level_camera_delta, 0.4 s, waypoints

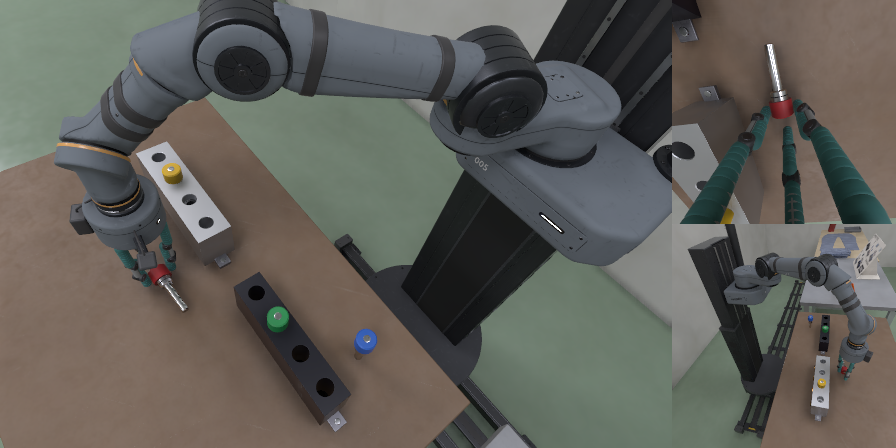R -245 701 370, 0 100 0, -28 1 -96, 40. Base. Camera 726, 10 82 57, 99 -12 0

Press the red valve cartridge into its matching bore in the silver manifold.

R500495500500500500479 B500500500
